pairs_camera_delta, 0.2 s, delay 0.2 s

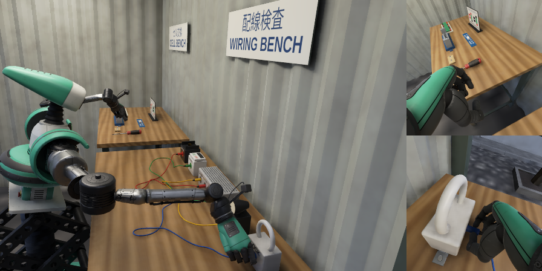R 136 367 830, 34 86 38, 28 29 -91, 4, tips 17 33 107, 18 59 109, 7 45 63, -10 44 56, -22 42 51. L -471 -94 1730, 37 85 37, 23 30 -92, 15, tips 17 -26 107, 17 -68 108, 6 -44 74, -10 -40 66, -21 -39 59. Base. Camera 625, 5 -95 -30

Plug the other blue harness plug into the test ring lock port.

R: position x=-29 y=-49 z=-27 rotation rx=+0.0 ry=+0.0 rz=-0.1 grip=+10 thumb thumb_x=+0 thumb_y=-7 thumb_z=+0 index index_x=-1 index_y=+9 index_z=-1 middle middle_x=+0 middle_y=-2 middle_z=+8 ring ring_x=+0 ring_y=-3 ring_z=+6 little little_x=+0 little_y=-2 little_z=+5 | L: position x=+0 y=+0 z=+0 grip=+1 thumb thumb_x=+0 thumb_y=+0 thumb_z=+0 index index_x=+0 index_y=+0 index_z=+0 middle middle_x=+0 middle_y=+0 middle_z=+0 ring ring_x=+0 ring_y=+1 ring_z=+0 little little_x=+0 little_y=+0 little_z=+0 | base forward=+0 left=+0 turn_left=+0.0
